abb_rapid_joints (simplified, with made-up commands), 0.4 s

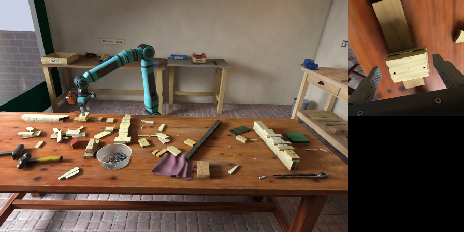R joints 51 0 111 0 68 39, 424 -453 846, 0 0 -100, 100 0 0, 89. Base. Camera 1891 183 1543, -90 1 -44, 0 100 4
MoveAbsJ [51.3,0.5,111.4,0.1,67.8,38.6], v10, fine, tool0;
g_MoveTo 89.1;
Set_base [0.0,0.0,0.0];

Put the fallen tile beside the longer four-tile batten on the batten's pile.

MoveAbsJ [43.6,-8.2,119.0,-0.1,68.8,43.1], v300, fine, tool0;
Set_base [0.0,-0.1,0.0];
